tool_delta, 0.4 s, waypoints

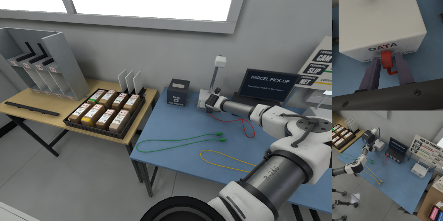R 266 573 627, 18 73 65, 97 0 -26, 28. Base. Camera 627, 0 69 72, 100 0 0

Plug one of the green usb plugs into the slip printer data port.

R493506444484500517500
